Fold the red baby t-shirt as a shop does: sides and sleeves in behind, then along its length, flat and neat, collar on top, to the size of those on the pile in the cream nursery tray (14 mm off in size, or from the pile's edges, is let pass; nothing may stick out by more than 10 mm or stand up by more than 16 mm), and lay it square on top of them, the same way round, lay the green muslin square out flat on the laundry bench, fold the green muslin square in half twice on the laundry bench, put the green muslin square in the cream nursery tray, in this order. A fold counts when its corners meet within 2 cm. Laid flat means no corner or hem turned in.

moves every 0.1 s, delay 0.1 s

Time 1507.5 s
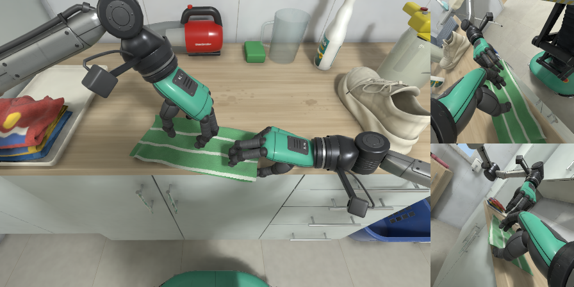C553 R516596311437577512425436515049t515515624i523579625m506579625r490540566l479539559e623554248 L484579318480598504404480518040t515481624i524425625m506426625r490460566l478461560e400548287 E500546

R507504499
R507503499
R507502499
R507502499
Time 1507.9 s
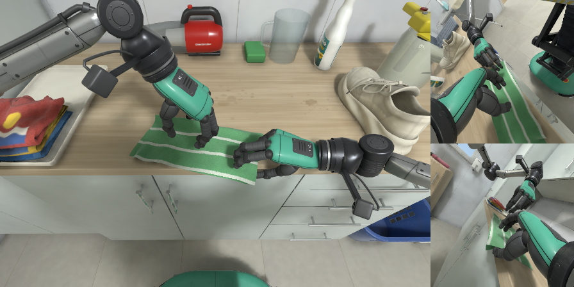C553 R519597310437577512425436515049t515515624i523579625m506579625r490540566l479539559e623554246 L484579318480598504404480518040t515481624i524425625m506426625r490460566l478461560e400548287 E500546

R510500499
R512499499
R513498499e503496491
R513497500e502497492 L501500500t500501500i500499500m500499500
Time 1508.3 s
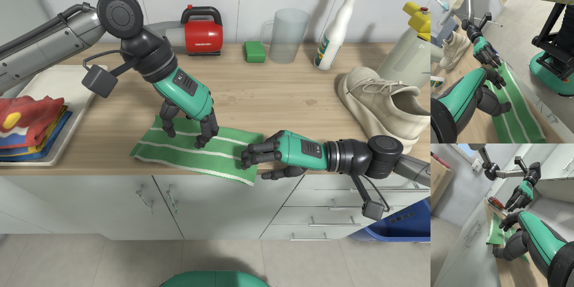C553 R523598310437577512425436515049t515515624i523579625m506579625r490540566l479539559e624551244 L484579318480598504404480518040t515481624i524425625m506426625r490460566l478461560e400548287 E500546

R513494500500501499500e503491493 L504500499501500501500
R511490501500502499500 L507501497502500502500t500502500i500498500m500498500
R510486502499503498500 L510502496503500503500i500499500
R509484503499505497500 L511502495503500503500t500503500i500498500m500498500
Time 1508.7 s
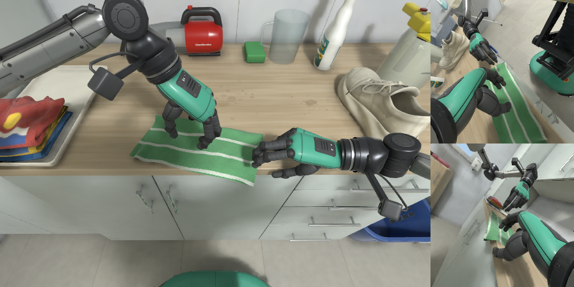C552 R528595310438577513424437516049t515515624i523579625m506579625r490540566l479539559e626548241 L486580318479598505404478518042t515482624i524424625m506424625r490460566l478461560e401548288 E500546

R508485504499506496500 L512502496503500503500t500502500
R506486504499506496500 L513502495503500503500t500503500i500498500m500498500
R505488506499505497500 L514502495503501504500i500498500m500498500
R505491507499505497500 L515503495503501504500t500502500i500498500m500497500
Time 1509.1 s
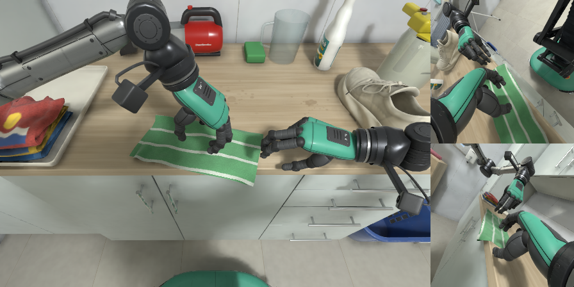C552 R532589312443581517423441523049t515515624i523579625m506579625r490540566l479539559e627539239 L491581316474596509405473517047t515484624i524422625m506422625r490460566l478461560e405548291 E500546

R505492510499505497500 L515503495504500504500t500502500i500498500
R504492512500504497500 L515503494504500504500t500502500i500498500m500498500
R504493515499503497500 L515503494504500504500t500503500i500497500m500498500
R504494517499503497500 L515504495504500504500m500498500
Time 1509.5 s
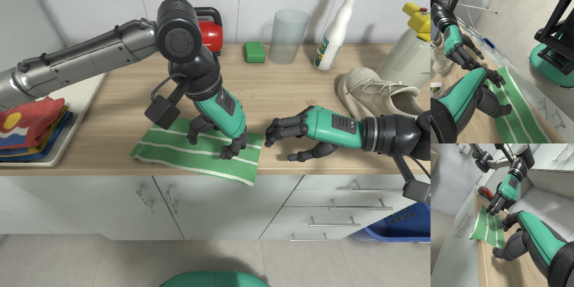C552 R534586316448584519422445529049t515515624i523579625m506579625r490540566l479539559e628536239 L497582314468594514407466516052t515487624i524420625m506420625r490460566l478461560e412547295 E500546

R503495518499503497500 L515504495504501504500t500503500i500497500m500497500
R502496520 L515504495504501505500
R501497521500502498500 L515504495504500504500t500503500i500497500m500497500
R501497521500503498500 L515504495503500504500
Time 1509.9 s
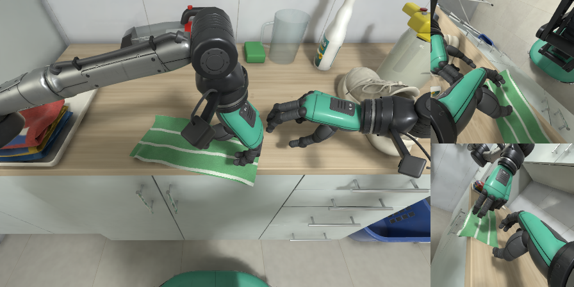C552 R536583324452586519421449533049t515515624i523579625m506579625r490540566l479539559e627542242 L504584312461590520410458514058t515490624i524417625m506417625r490460566l478461560e420546299 E500546

R500498513 L514504496503501503500t501503500i500497500m500497500e517495506
R500499504 L513504496503501503500
R500500500500500500500 L513504495503501503500t500503500i500497500m500497500
L512504496503501503500t500502500
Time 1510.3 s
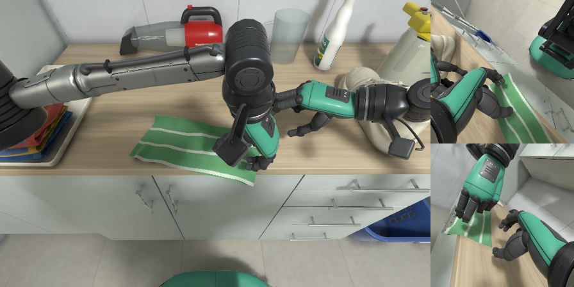C553 R536583330454587520421450535049t515515624i523579625m506579625r490540566l479539559e625546245 L510586311456587524413453513064t515492624i524414625m506414625r490460566l478461560e428544301 E500546

L511504497503500503500t500503500i500497500m500497500
L511504497503500503500
L510504497503501503500t500503500i500498500m500498500
R500499499 L509504497502501503500i500498500m500498500
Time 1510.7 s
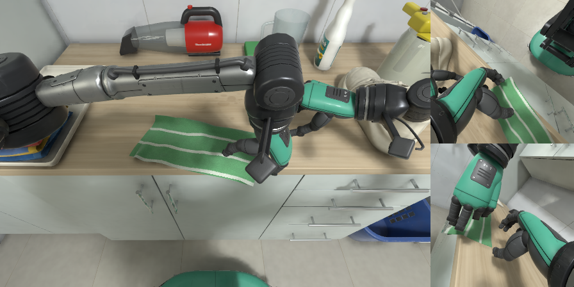C552 R536583330454587520421450535049t515515624i523579625m506579625r490540566l479539559e625547246 L515588309452583528415448511069t515495624i524411625m506411625r490460566l478461560e435544303 E500546

L508504497502500502500t500502500
L508503498502500502500t500502500i500498500m500498500
R500500500 L506503498502501502500
L505503498
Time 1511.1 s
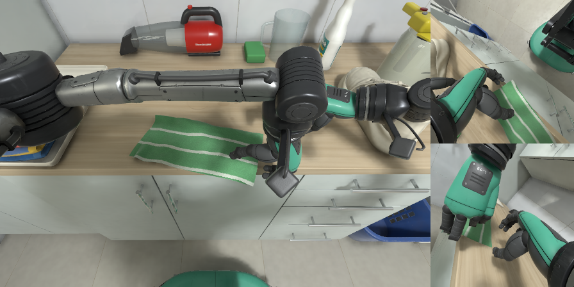C552 R536583330454587520421450535049t515515624i523579625m506579625r490540566l479539559e625546245 L518589308449580531418444510074t515497624i524409625m506409625r490460566l478461560e441543303 E500546

L503501499
L501500500500500500500
hold
hold
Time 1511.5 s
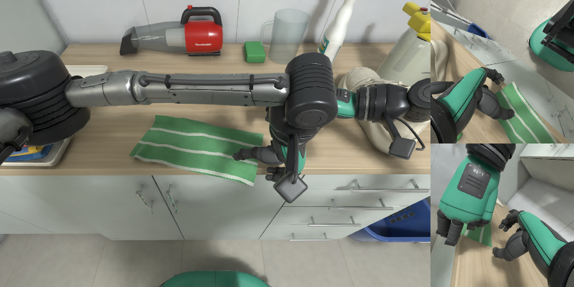C552 R536583330454587520421450535049t515515624i523579625m506579625r490540566l479539559e625546245 L520590308448579532418443510075t515498624i524408625m507408625r490460566l478461560e443543303 E500546

L500505500500500501500t500501500i500499500m500499500
L499510499t500502500i500498500m500498500
L499512499501501501500
L499512500t500502500i500498500m500498500
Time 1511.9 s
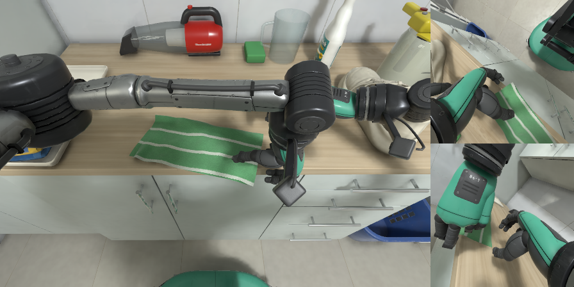C552 R536583330454587520421450535049t515515624i523579625m506579625r490540566l479539559e625546245 L520593308448579532419442510078t515500624i524407626m507407625r490460566l478461560e443544303 E500546

L499511500500500500500
L498510500t500502500i500498500m500498500
L498509499t500502500m500498500
L498508499t500502500i500498500m500497500
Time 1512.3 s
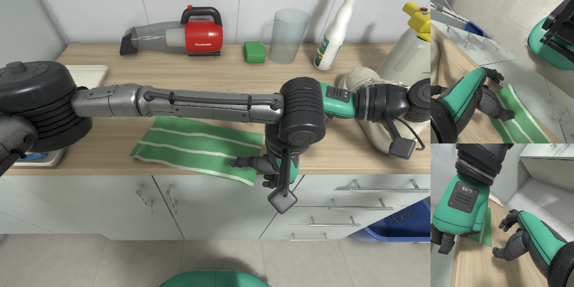C552 R536583330454587520421450535049t515515624i523579625m506579625r490540566l479539559e625546245 L519598308447578533419442510082t515502624i524405626m507405625r490460566l478461560e443546303 E500546

L497507500500500499500
L497507500t500501500i500498500
L496506500500499499500t500501500
L495506500
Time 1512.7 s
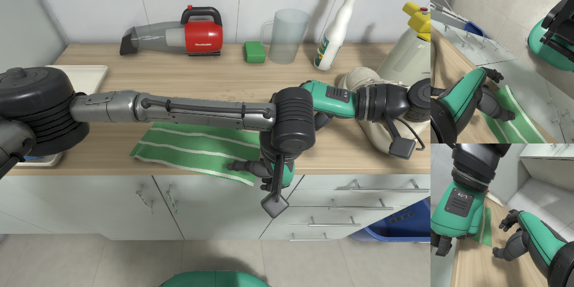C552 R536583330454587520421450535049t515515624i523579625m506579625r490540566l479539559e625546245 L518601308448579533419442510086t515504624i524402625m507402625r490460566l478461560e441548302 E500546

L494506500
L494505500
L493504500
L492503500
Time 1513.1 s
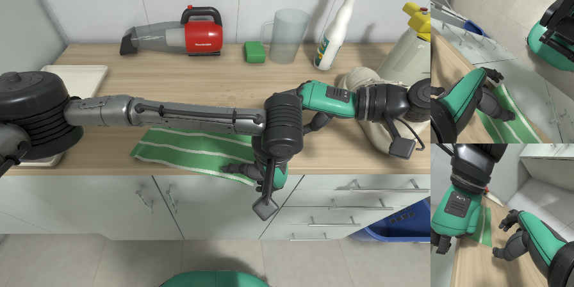C552 R536583330454587520421450535049t515515624i523579625m506579625r490540566l479539559e625546245 L515604308448579532419443509087t515504624i524402625m507402625r490460566l478461560e439549302 E500546

L493502500
L493501500
L493501500
L493501500
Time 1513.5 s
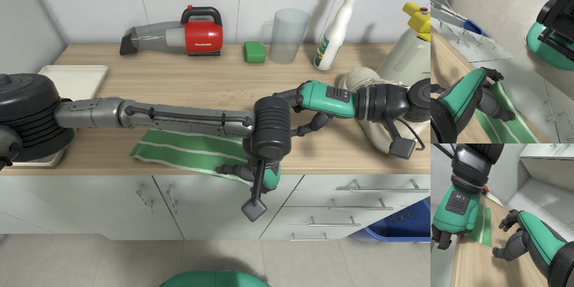C552 R536583330454587520421450535049t515515624i523579625m506579625r490540566l479539559e625546245 L512605308448579532419443509087t515504624i524402625m507402625r490460566l478461560e435550302 E500546

L492501500
L492500501
L493500501
L493500500
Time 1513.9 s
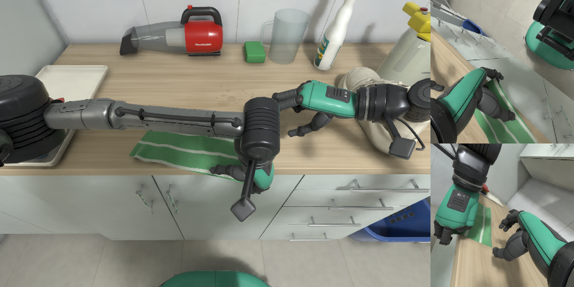C552 R536583330454587520421450535049t515515624i523579625m506579625r490540566l479539559e625546245 L509605308448579532419443509087t515504624i524402625m507402625r490460566l478461560e432550301 E500546

L495500500
hold
hold
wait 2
L500497500e500495501
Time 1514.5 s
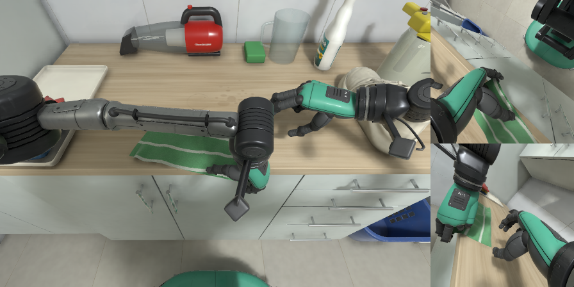C552 R536583330454587520421450535049t515515624i523579625m506579625r490540566l479539559e625546245 L507605309448579532419443509087t515504624i524402625m507402625r490460566l478461560e430550301 E500546

L500495500
L500494499
L500494499
L501494499
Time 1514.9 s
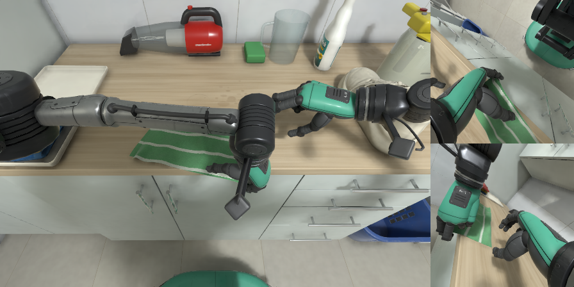C552 R536583330454587520421450535049t515515624i523579625m506579625r490540566l479539559e625546246 L507603308448579532419443509087t515504624i524402625m507402625r490460566l478461560e430548301 E500546

L501494500
L500493500
L500493499
L500494499
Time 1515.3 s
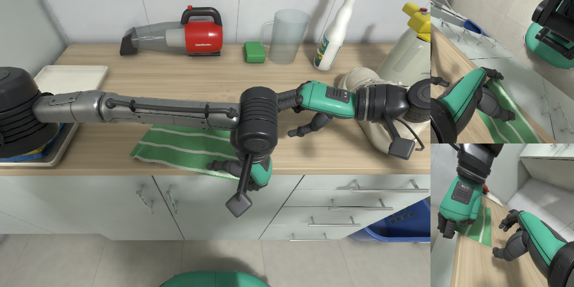C552 R536583330454587520421450535049t515515624i523579625m506579625r490540566l479539559e625547245 L507600308448579532419443509087t515504624i524402625m507402625r490460566l478461560e430547301 E500546

L501494499
L501493499
L500493499
hold
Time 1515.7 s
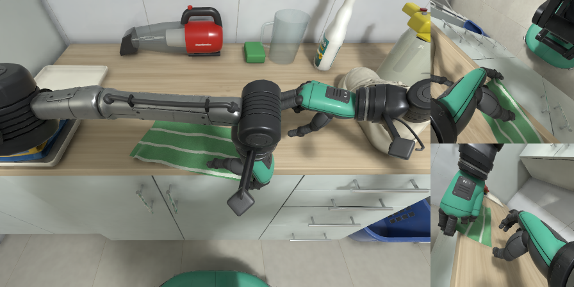C552 R536583330454587520421450535049t515515624i523579625m506579625r490540566l479539559e625547246 L508598308448579532419443509087t515504624i524402625m507402625r490460566l478461560e431546302 E500546

hold
hold
L501497500499500500500
L502494501498500500500
L502494501497500500500
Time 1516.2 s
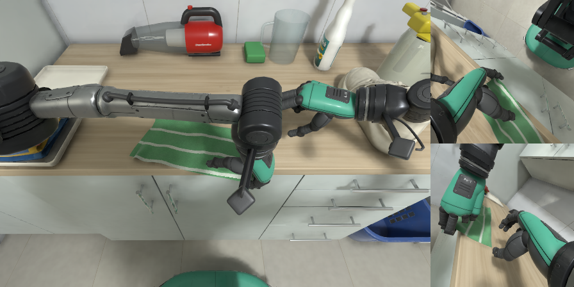C552 R536583330454587520421450535049t515515624i523579625m506579625r490540566l479539559e625546246 L508597308448579532419443509087t515504624i524402625m507402625r490460566l478461560e431546302 E500546

L502494501497500501500
L502494502498500501500
L502495502498500500500
L501497502498500500500
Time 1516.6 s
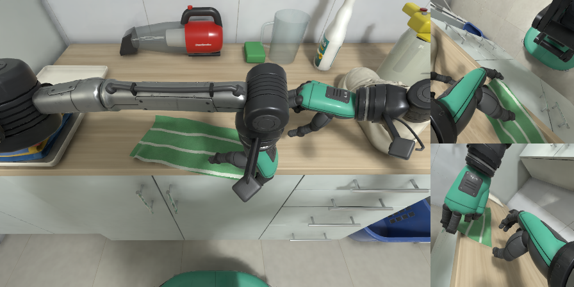C552 R536583330454587520421450535049t515515624i523579625m506579625r490540566l479539559e625546246 L509594308447580529419443512087t515504624i524402625m507402625r490460566l478461560e432545302 E500546

L501497502498501501500
L501497502498501501500
L501498502498500500500
L501499503498500500500
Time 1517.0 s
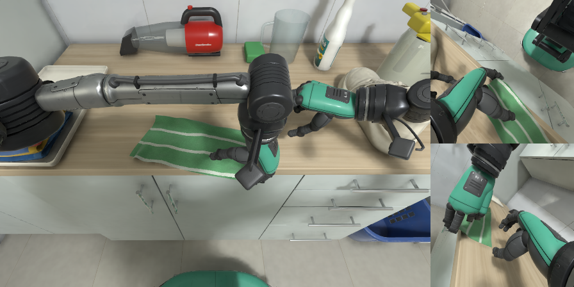C552 R536583330454587520421450535049t515515624i523579625m506579625r490540566l479539559e625546246 L509593309447581526420442514087t515504624i524402625m507402625r490460566l478461560e433545302 E500546

L501499504497501500500
L501498504497501501500
L501499504498501501500
L501499504498501500500
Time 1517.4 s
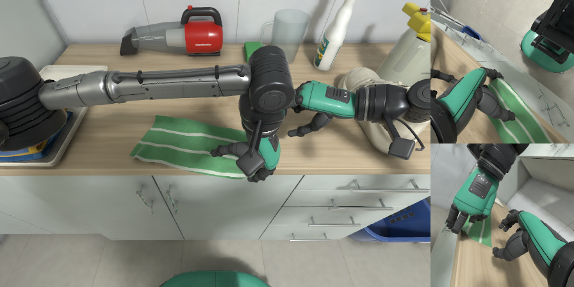C552 R536583330454587520421450535049t515515624i523579625m506579625r490540566l479539559e625546246 L510592311447581524420443517087t515504624i524402625m507402625r490460566l478461560e434545302 E500546

L500499504498500500500
hold
L500500501
hold
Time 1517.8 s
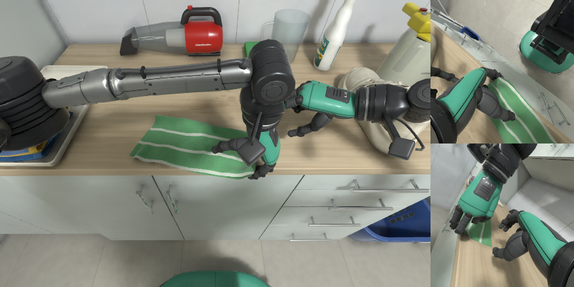C552 R536583330454587520421450535049t515515624i523579625m506579625r490540566l479539559e625546245 L510592312447582522420443519087t515504624i524402625m507402625r490460566l478461560e435545303 E500546

hold
L501501499t500496500i500502500m500503500
L503502499t500494500i500505500m500505500
L504502499
L504502499t500495500i500506500m500505500
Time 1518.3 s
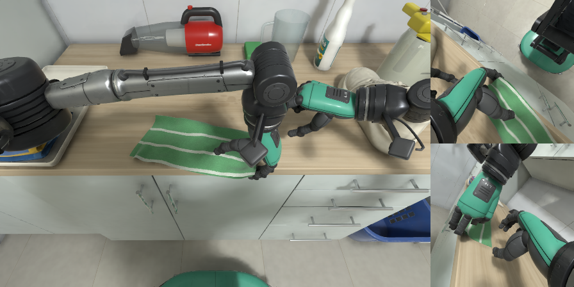C552 R536583330454587520421450535049t515515624i523579625m506579625r490540566l479539559e625546246 L511593312447582522420443519079t515500624i524405626m507406625r490460566l478461560e435545303 E500546

L503502499t500495500m500505500
L503502500t500495500i500506500m500507500
L503502500t500495500
L503502499t500495500i500506500m500505500
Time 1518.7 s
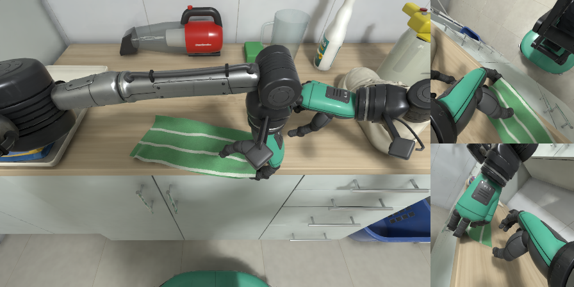C552 R536583330454587520421450535049t515515624i523579625m506579625r490540566l479539559e625546246 L512594312447582522420443519067t515494624i524412626m507413625r490460566l478461560e437545303 E500546

L503502498t500495500m500505500
L503502499t500493500i500507500m500505500
L503502499t500495500m500505500
L502502499t500494500i500507500m500505500
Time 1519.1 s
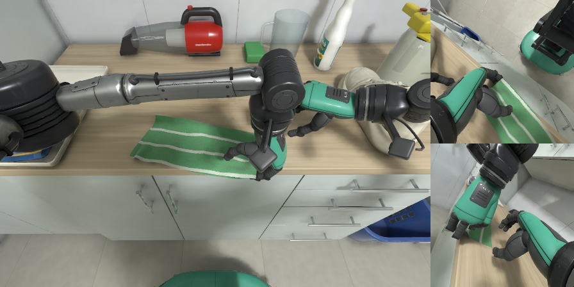C552 R536583330454587520421450535049t515515624i523579625m506579625r490540566l479539559e625546246 L514595312447582522420443519054t515488624i524418626m507418625r490460566l478461560e438546303 E500546

L502502499i500505500m500505500
L502502499t500494500i500505500m500505500
L502501500t500497500i500505500m500505500
L502501500t500494500i500506500m500505500
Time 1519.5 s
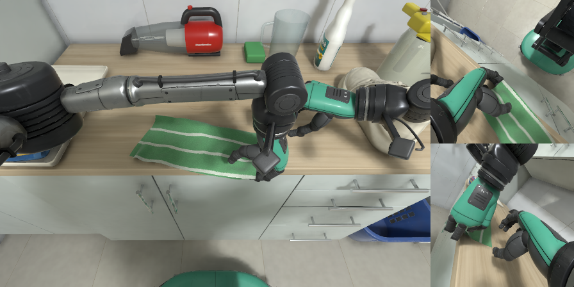C552 R536583330454587520421450535049t515515624i523579625m506579625r490540566l479539559e625546246 L515596311447582522420443519042t515482624i524425626m506425625r490460566l478461560e439546303 E500546

L503501499t500496500i500506500m500505500
L502502499t500494500i500506500m500505500
L502501500i500506500m500505500
L502501500t500496500i500506500m500505500
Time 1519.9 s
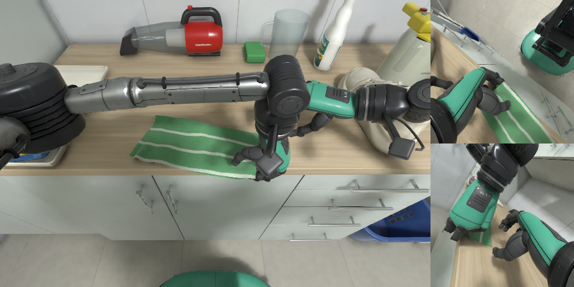C552 R536583330454587520421450535049t515515624i523579625m506579625r490540566l479539559e625546246 L516597311447582522420443519030t515476624i524432626m506431625r490460566l478461560e440547303 E500546

L502501499t500496500m500505500
L501501499t500496500i500504500m500505500
L501501500t500496500m500505500
L501501500t500495500i500504500m500505500
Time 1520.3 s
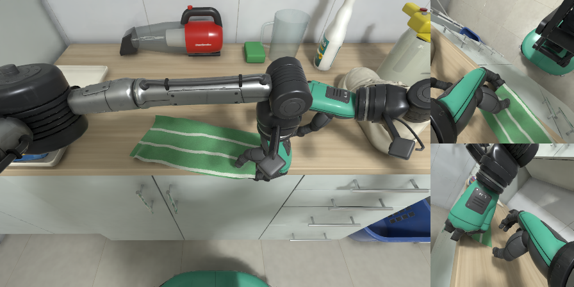C552 R536583330454587520421450535049t515515624i523579625m506579625r490540566l479539559e625546246 L516597311447582522420443519019t515472624i524438626m506437625r490460566l478461560e441547303 E500546

L501501499t500495500
L501501499t500495500i500504500m500504500
L501501500t500495500
L501501500t500495499i499504499m500503499
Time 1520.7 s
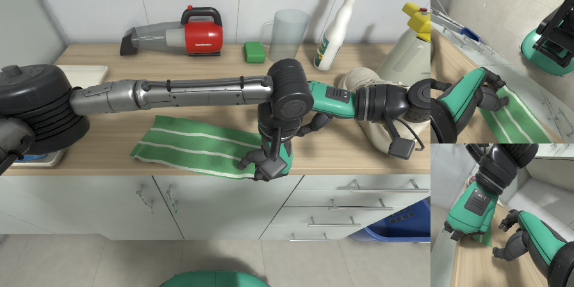C552 R536583330454587520421450535049t515515624i523579625m506579625r490540566l479539559e625546246 L517598311447582522420443519009t515466624i524442626m506442626r490460566l478461560e441547303 E500546

L501501500t500498500i500502500m500502500
L501501500t500496499i499503499m500503499
Lt501488496i499506498m499506498r500500498l501500498
Lt502479492i498511496m499510495r500500497
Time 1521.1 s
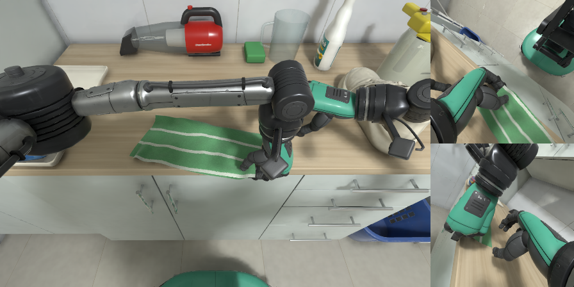C552 R536583330454587520421450535049t515515624i523579625m506579625r490540566l479539559e625546246 L517598311447582522420443519002t515462624i523445625m506445625r490460566l478461560e442547303 E500546

Lt502479491i498511496m499510495l501500497
Lt503478490r500500497l501500497
Lt503477490i497512495m499510495r500500497
Ll501500498
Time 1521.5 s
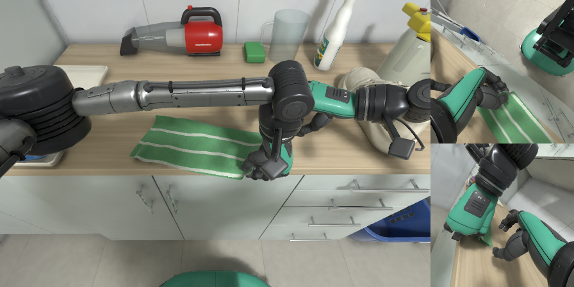C552 R536583330454587520421450535049t515515624i523579625m506579625r490540566l479539559e625546246 L517598311447582522420443519000t516460623i524446625m506447624r490460562l479461556e442547303 E500546

Lr500500497l500500498
Lt503477490l500500498
Lr500499497l500500498
Ll500499498
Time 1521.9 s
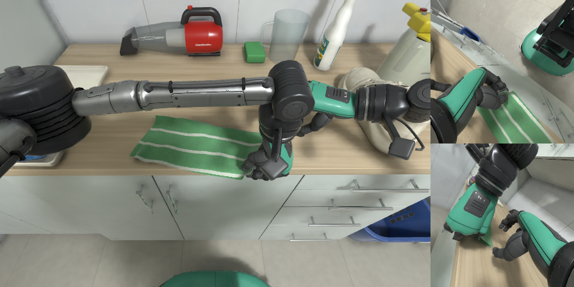C552 R536583330454587520421450535049t515515624i523579625m506579625r490540566l479539559e625546246 L517598311447582522420443519000t515460624i523446625m505448624r490460559l479461553e442547303 E500546

hold
Lr500499499
Ll500499499
Lr499499499
L500498499500501500500r499499499l500499499
L499495499
L499493500500500499500r500498499
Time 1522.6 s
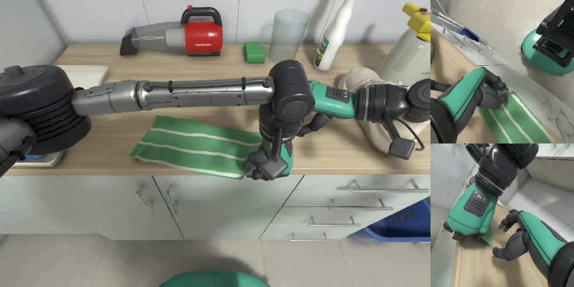C552 R536583330454587520421450535049t515515624i523579625m506579625r490540566l479539559e625546245 L517598311447582522420443520000t515460624i523446625m505448624r490458556l478459551e442547303 E500546

L499493501
L498493501500500499500
L498492500501501499500
L498491500501501498500
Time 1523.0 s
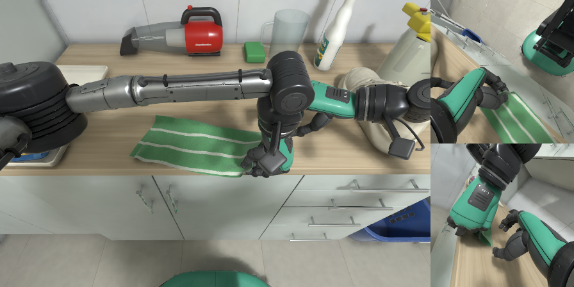C552 R536583330454587520421450535049t515515624i523579625m506579625r490540566l479539559e625546245 L517595311448582523419444520000t515460624i523446625m505448624r490457556l478459551e441546303 E500546

L499491500
L499492500500500499500
L499492500500500499500
L498492500500501499500
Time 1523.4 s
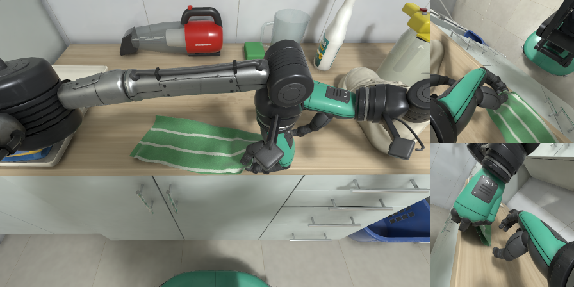C552 R536583330454587520421450535049t515515624i523579625m506579625r490540566l479539559e625546246 L516591311450583524418446520000t515460624i523446625m505448624r490457556l478459551e439545303 E500546

L498492500500501499500
L499494501500500499500e497494501
L499495501
hold
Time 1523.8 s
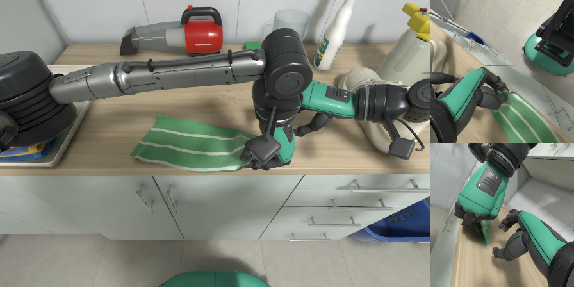C552 R536583330454587520421450535049t515515624i523579625m506579625r490540566l479539559e625546246 L516588311452584524418447520000t515460624i523446625m505448624r490457556l478459551e438543303 E500546

hold
hold
L500498499501500498500
L499497498501501496500
L498496497501501496500
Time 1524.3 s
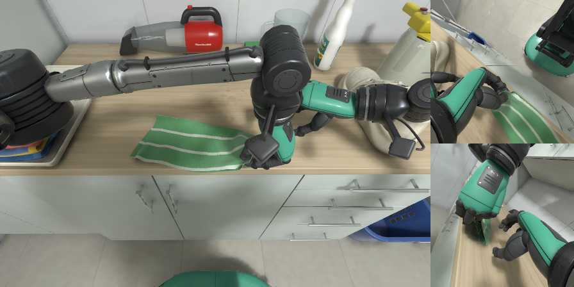C552 R536583330454587520421450535049t515515624i523579625m506579625r490540566l479539559e625546245 L516587311453585525417448520000t515460624i523446625m505448624r490457556l478459551e437543303 E500546

L497496497501501495500
L498495497501501494500
L497495498501501494500
L497495497501501494500
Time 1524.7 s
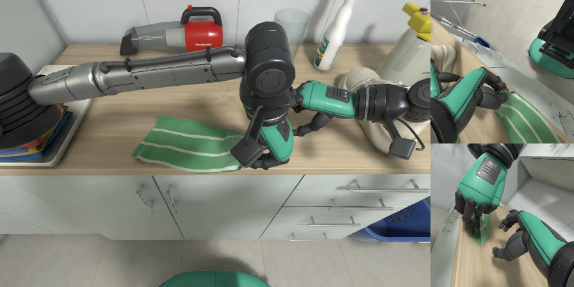C552 R536583330454587520421450535049t515515624i523579625m506579625r490540566l479539559e625546245 L515586310461588527413455521000t515460624i523446625m505448624r490457556l478459551e432544302 E500546

L497495497502501494500
R499501499 L497494497502501493500
R498503499 L497494496501502493500
R497504499 L497495497501502493500
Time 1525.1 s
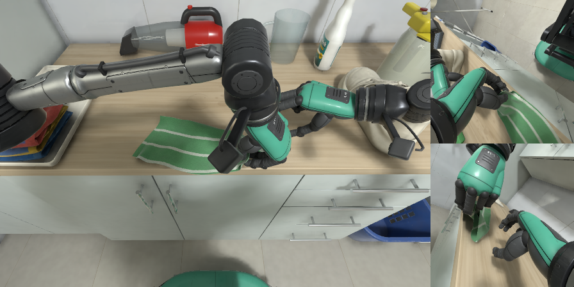C552 R536583330454587520421450535049t515515624i523579625m506579625r490540566l479539559e625546245 L514583309470591530409463521000t515460623i523446625m505448624r490457556l478459551e426545301 E500546

R497504499500499501500 L497495497501501494500
R497505499 L498495497501501494500
R497506499501500501500 L498495497502501494500
R497506498501500501500 L498496497502501494500
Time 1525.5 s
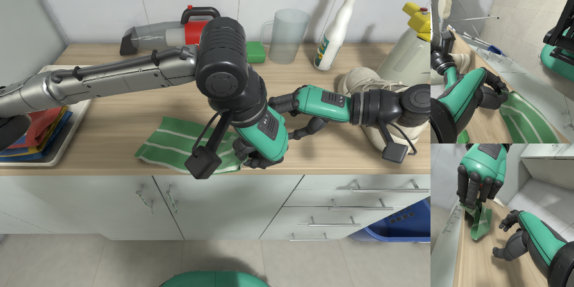C552 R535585330453586520421449534049t515515624i523579625m506579625r490540566l479539559e625548246 L514581308480592532407472522000t515460623i523446625m505448624r490457556l478459551e421546299 E500546

R497506498 L497496498501501495500
R496506498500499501500 L498496498500501495500
R496506498 L499497498500501496500
R497506499500499501500
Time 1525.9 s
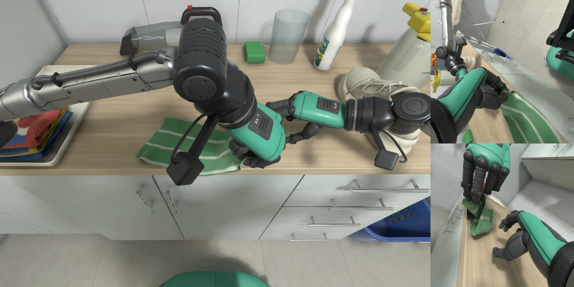C552 R533588329452585520422448533049t515515624i523579625m506579625r490540566l479539559e624550246 L513580307487593534405479523000t515460623i523446625m505448624r490457556l478459551e416548297 E500546

R497506499
R497506498501500501500
R496506498
R496505499501499500500
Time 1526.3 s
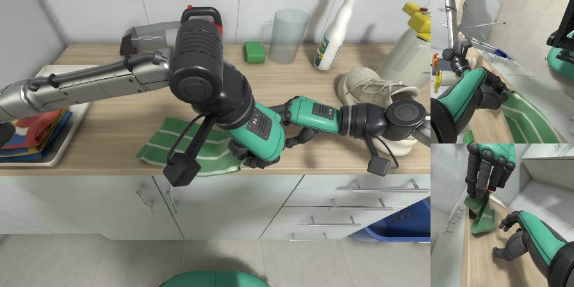C552 R532591328450584520422446533049t515515624i523579625m506579625r490540566l479539559e624552246 L513580307488593534405479524000t515460623i523446625m505448624r490457556l478459551e415548296 E500546

R497505499500499500500
R498504499
R498503499500500501500
hold
